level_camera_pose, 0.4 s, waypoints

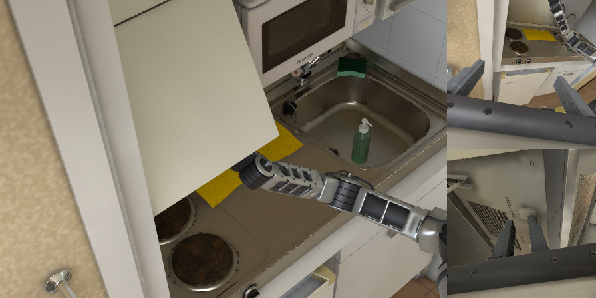R -121 902 1019, -67 -61 41, -41 77 49, 22. L 28 1009 319, -25 34 91, 96 -3 28, 110. Camera 2306, -4 71 70, 100 5 0
R470726505433439541459577549022 L507752330475534591596497528110

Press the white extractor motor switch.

R468728502431443544462581546022
